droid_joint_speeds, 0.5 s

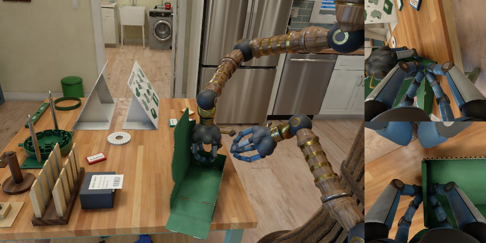R joints 50 73 -113 110 71 -76 35, 551 -186 40, -9 2 -100, 86 50 -6, 11, tips 0 -17 170, 14 2 170, 3 13 168, -14 -4 169. L joints 65 14 -136 127 -26 -83 100, 431 -163 108, 68 -31 -67, -69 -58 -43, 14, tips 0 17 179, 17 0 179, 0 -16 179, -16 0 179. Torso joints 393. Base. Camera 663 789 748, 0 -88 -48, -100 -3 5

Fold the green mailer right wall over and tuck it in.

[0.00, 0.00, 0.00, 0.00, 0.00, 0.00, 0.00, 1.00, 0.000, 0.000, 0.000, 0.000, 0.000, 0.000, 0.000, 0.000, 0.000, 0.000, 0.000, 0.000, -0.13, -0.06, 0.24, -0.07, 0.05, 0.04, -0.08, 0.93, 0.000, 0.000, 0.000, 0.000, 0.000, 0.000, 0.000, 0.000, 0.000, 0.000, 0.000, 0.000, -0.001, 0.000, 0.000, 0.000]
